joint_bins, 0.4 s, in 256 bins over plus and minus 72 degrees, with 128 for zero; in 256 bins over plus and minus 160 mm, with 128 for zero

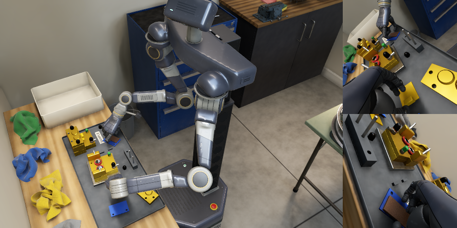R joints 59 -24 -36 108 20 -60 -71, 393 -183 11, 16 -13 -98, 84 54 7, 25, tips 16 19 107, 16 75 108, 6 44 75, -10 40 66, -21 39 60. L joints 46 54 -83 68 91 -75 -82, 480 163 51, 0 0 -100, 10 100 0, 26, tips 15 -26 124, 24 -67 125, 6 -67 125, -10 -40 66, -21 -39 60. Torso joints 646. Base. Camera 638 915 1272, -34 -62 -71, -88 48 0

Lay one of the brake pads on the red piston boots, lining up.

128 128 129 125 129 130 126 68 128 128 128 128 128 128 128 128 128 128 128 128 128 128 128 128 128 128 128 128 128 128 69 128 128 128 128 128 128 128 128 128 128 128 128 128 128 128 128 128 128 128
